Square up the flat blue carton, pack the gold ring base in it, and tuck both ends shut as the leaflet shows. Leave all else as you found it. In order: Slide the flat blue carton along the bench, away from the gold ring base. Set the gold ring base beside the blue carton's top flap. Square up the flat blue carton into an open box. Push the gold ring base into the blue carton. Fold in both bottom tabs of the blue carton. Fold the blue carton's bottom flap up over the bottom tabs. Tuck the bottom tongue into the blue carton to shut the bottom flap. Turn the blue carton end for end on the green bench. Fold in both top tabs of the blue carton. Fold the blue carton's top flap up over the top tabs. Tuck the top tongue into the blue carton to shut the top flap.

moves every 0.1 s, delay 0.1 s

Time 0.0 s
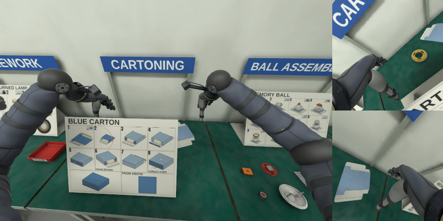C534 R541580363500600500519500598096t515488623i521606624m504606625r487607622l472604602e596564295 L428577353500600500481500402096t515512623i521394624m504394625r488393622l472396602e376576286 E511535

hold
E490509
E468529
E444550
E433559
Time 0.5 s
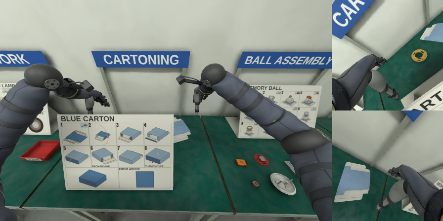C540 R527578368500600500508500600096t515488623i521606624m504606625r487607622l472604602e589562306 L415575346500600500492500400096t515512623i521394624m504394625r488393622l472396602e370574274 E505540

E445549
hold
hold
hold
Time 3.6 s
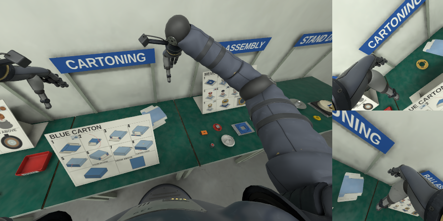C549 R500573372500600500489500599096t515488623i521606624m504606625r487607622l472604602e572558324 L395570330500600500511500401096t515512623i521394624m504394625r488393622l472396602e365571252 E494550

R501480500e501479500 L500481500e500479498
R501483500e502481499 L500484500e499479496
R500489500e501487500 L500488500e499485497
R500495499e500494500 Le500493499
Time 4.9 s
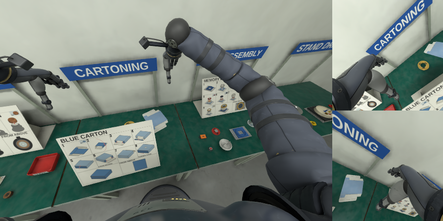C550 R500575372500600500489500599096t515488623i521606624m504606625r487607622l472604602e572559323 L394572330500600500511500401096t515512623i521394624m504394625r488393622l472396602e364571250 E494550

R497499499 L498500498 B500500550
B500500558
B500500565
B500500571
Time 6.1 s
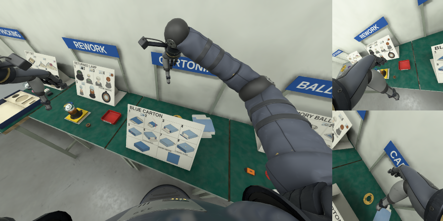C549 R500575372500600500489500599096t515488623i521606624m504606625r487607622l472604602e572559323 L394572330500600500511500401096t515512623i521394624m504394625r488393622l472396602e364571250 E494550

R501500500 L501500500 B500500550
R502500500 B500500540
L502499501 B500500530
L503499501 B500500519
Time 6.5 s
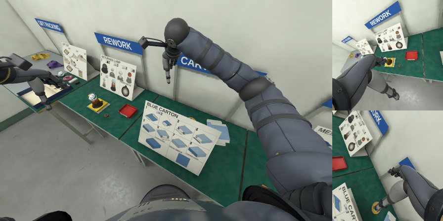C549 R500574372500600500489500599096t515488623i521606624m504606625r487607622l472604602e572559324 L394572330500600500511500401096t515512623i521394624m504394625r488393622l472396602e364571249 E494550

R502500500
R503500500 L502500501
hold
R501500500
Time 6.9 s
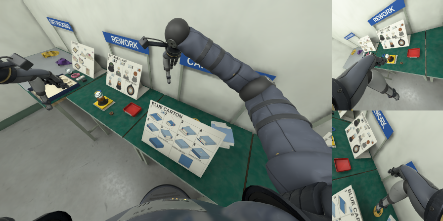C549 R500574372500600500489500599096t515488623i521606624m504606625r487607622l472604602e573559323 L395572330500600500511500401096t515512623i521394624m504394625r488393622l472396602e365571250 E494550

hold
hold
hold
Ri499500500m500493500r500499500
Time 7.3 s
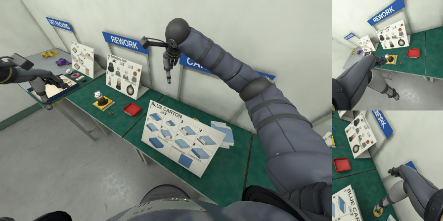C549 R500575372500600500489500599096t515488623i521606624m504606625r487607622l472604602e573559323 L395572330500600500511500401096t515512623i521394624m504394625r488393622l472396602e364571251 E494550

Ri497500500m500467494r500480501l501492504
Ri495500500m501445473r501448487l503463506
Rm502451457r502438457l507439486
Ri497500500m502474462r502460448l506448460
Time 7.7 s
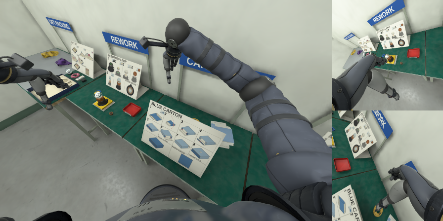C549 R500575372500600500489500599079t515488623i517605624m505558608r488565615l474577609e573559323 L395572330500600500511500401096t515512623i521394624m504394625r488393622l472396602e364571250 E494550

Rr502488463l504475456
Rm500498493r501499488l500497472
Rm500500494r500500498l500500492
Rm500500496r500500498l501500498
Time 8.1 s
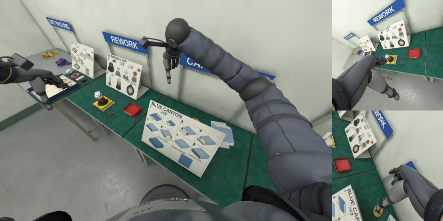C549 R500575372500600500489500599071t515488623i515605624m506543578r490540570l478538562e573559323 L395572330500600500511500401096t515512623i521394624m504394625r488393622l472396602e364571250 E494550

Rr500500498l501500498 Lt517491502i501493497m500497500
Rr500500498l500501498 Lt548461497i502480490m500484497r499493498l499498499
Rr500500498 Lt558431479i504471482m500471491r498479491l496494496
Lt535413459i505470476m500463482r497474486l492488490
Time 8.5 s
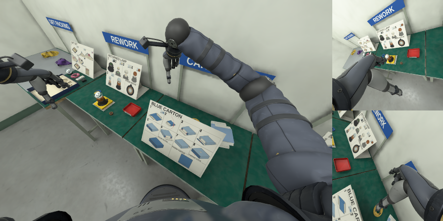C549 R500575372500600500489500599072t515488623i515605624m506544575r490540567l479539560e573559323 L395572330500600500511500401092t551489624i522382618m504383624r487388620l471394601e364571250 E494550

Lt497423456m500471481r496474481l491486488
Lt481453472l492487487
Lt484481489i500497496r499494495l496495495
Lt493497500i497507507m500507506r500501501l498498497
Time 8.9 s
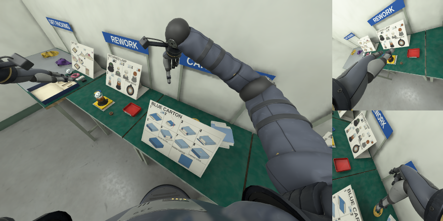C549 R500575372500600500489500599072t515488623i515605624m506544575r490540566l479539560e573559323 L395572330500600500511500401034t567404578i526360601m504349605r483360602l462381590e364571250 E494550

Lt495512509i491537523m500540521r501523515l500508507
Lt488527512i492569525m500588508r504573513l505542517
Lt477539507i496577513m502592470r506594477l514574498
Lt468543495i499550501m503560454r506569450l516568465
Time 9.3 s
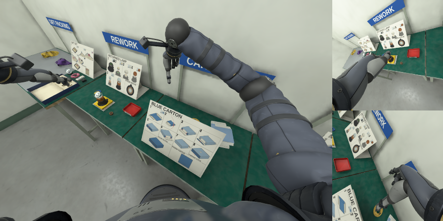C549 R500575372500600500489500599072t515488623i515605624m506544575r490540566l479539560e573559323 L395572330500600500511500401000t554412586i518398625m503397625r485392618l462394599e364571250 E494550

Lt477529493i499521497r502525455l504536457
Lt488515495i500505499r501503481l505507474
Lt495504498i500503499m500501494r500500494l503499493
R501501500500499500500 Lt498502499i500503499m500500495l501499497
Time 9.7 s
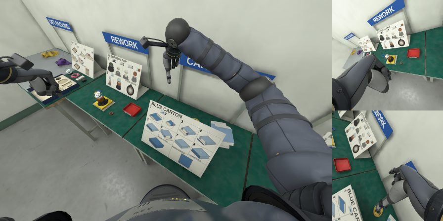C549 R500575372500600500489500599072t515488623i515605624m506544575r490540566l479539560e573559323 L395572330500600500511500401000t524453581i517447626m506457579r490460568l477462562e364571250 E494550

R507505501501496499500 Lt497502499i500504499
R513510501502491499500 Lt498502499
R519516502503487499500
R524519502504484498500
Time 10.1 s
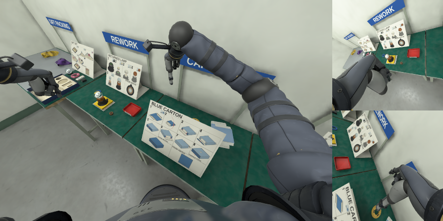C549 R503577373501600502483499598072t515488623i515605624m506544575r490540566l479539560e577561322 L395572330500600500511500401000t521455580i517451625m506457575r490460566l477461560e365571250 E494550

R525521501504482498500
R525521500504482498500
R525521499504482498500
R524521498504482498500
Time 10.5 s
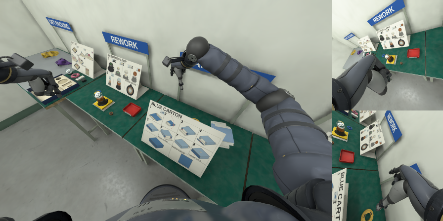C549 R514587374503600509455494589072t515488623i515605624m506544575r490540566l479539560e594569314 L395572330500600500511500401000t521456580i517452625m506457575r490460566l478461560e364571250 E494550

R525521498504483498500
R526522497504483498500
R526522496504482498500
R526522496504482497500
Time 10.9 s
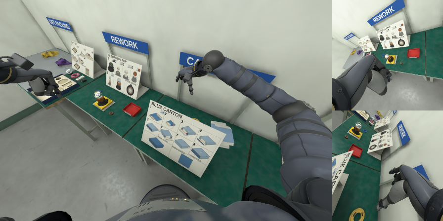C549 R524595373504599515436491576072t515488623i515605624m506544575r490540566l479539560e603572307 L395572330500600500511500401000t521456580i517452625m506457575r490460566l478461560e364571250 E494550

R526522495504482497500
R526522494504482498500e523499477
R527522493504483498500
R528523493504483498500
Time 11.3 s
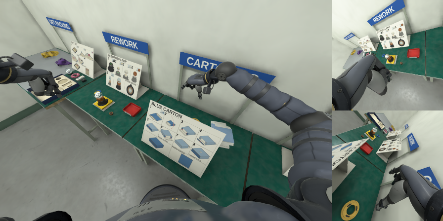C549 R535604371502598522418489556072t515488623i515605624m506544575r490540566l479539560e613573297 L395572330500600500511500401000t521456580i517452625m506457575r490460566l478461560e364571250 E494550

R528524492504482498500
R529524492505482497500
R529524491505482497500
R529524491504482497500
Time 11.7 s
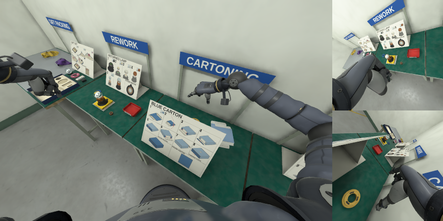C549 R547614368499596528406490532072t515488623i515605624m506544575r490540566l479539560e620573288 L395571330500600500511500401000t521456580i517452625m506457575r490460566l478461560e364571251 E494550

R530525490504482498500
R531525490504482498500
R532526490504482497500
R533526489504482497500
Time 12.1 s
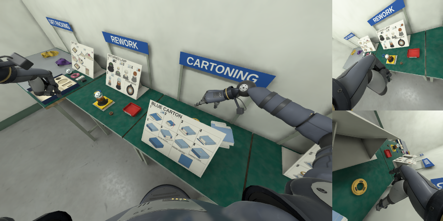C549 R561626364493594534400492502072t515488623i515605624m506544575r490540566l479539560e624575280 L395571330500600500511500401000t521456580i517452625m506457575r490460566l478461560e364571251 E494550

R533527489504482497500
R533528489504482497500
R532529489504481497500
R532530489504482497500
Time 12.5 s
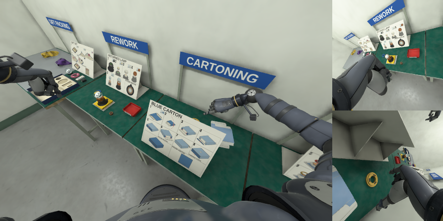C549 R574636360488592536402496479072t515488623i515605624m506544575r490540566l479539560e625577277 L395571330500600500511500401000t521456580i517452625m506457575r490460566l478461560e364571251 E494550

R531533491504484498500e496507502
R529536493503487498500
R521535496502493498500
R511534498
